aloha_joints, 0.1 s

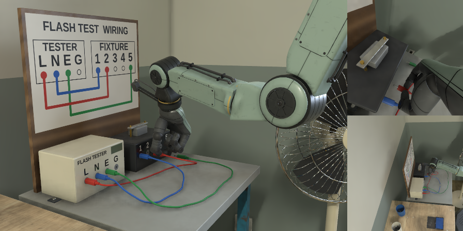R joints -27 16 86 -17 -92 84, 590 219 918, -5 35 -93, 54 -78 -32, 0, tips 22 43 129, 24 68 131, 8 54 76, -14 52 67. Torso joints 797. Base. Camera -323 498 1234, 93 -32 -20, -33 -94 0
[-0.470, 0.285, 1.505, -0.301, -1.605, 1.468, 0.00, 0.022, 0.043, 0.129, 0.024, 0.068, 0.131, 0.008, 0.054, 0.076, -0.014, 0.052, 0.067, 0.797, 0.000, 0.000, 0.000]

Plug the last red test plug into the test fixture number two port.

[-0.467, 0.292, 1.493, -0.290, -1.590, 1.452, 0.00, 0.023, 0.054, 0.124, 0.027, 0.057, 0.125, 0.008, 0.054, 0.076, -0.014, 0.052, 0.067, 0.797, 0.000, 0.000, 0.000]
